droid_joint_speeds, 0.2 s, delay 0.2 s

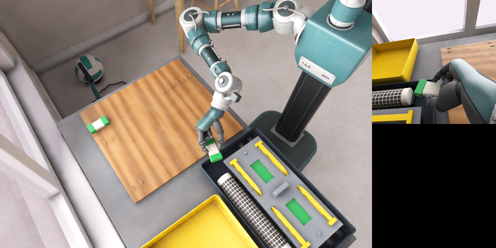R joints 61 58 -74 129 24 -61 124, 531 -70 108, 33 64 -70, 89 -46 0, 18, tips 14 25 124, 15 71 126, 7 45 62, -10 42 56, -22 42 51. Torso joints 597. Base. Camera 873 179 1005, -33 -37 -87, -71 70 -3

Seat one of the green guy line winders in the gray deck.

[0.01, -0.48, -0.14, 0.05, -0.07, -0.12, -0.10, 0.97, 0.000, 0.000, 0.000, 0.000, 0.000, 0.000, 0.000, 0.000, 0.000, 0.000, 0.000, 0.000, 0.000, 0.000, 0.000, 0.002, 0.000, 0.000, 0.00]
